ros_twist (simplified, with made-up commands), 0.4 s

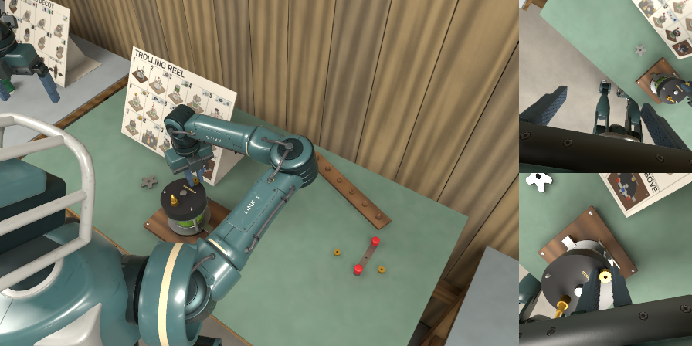R 442 -130 147, 0 0 -100, 60 -80 0, 17. L 438 208 415, 0 0 -100, 0 -100 0, 110. Base. Camera -223 -403 990, 64 9 -77, 11 -99 -3

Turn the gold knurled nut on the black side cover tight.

right_twist: {linear: {x: 0.001, y: 0.000, z: 0.000}, angular: {x: 0.00, y: -0.02, z: -2.12}}
right_gripper: {position: 0.010}
left_twist: {linear: {x: 0.000, y: 0.000, z: 0.000}, angular: {x: 0.00, y: 0.00, z: 0.00}}
left_gripper: {position: 0.110}
cmd_vel: {linear: {x: 0.000, y: 0.000}, angular: {z: 0.000}}
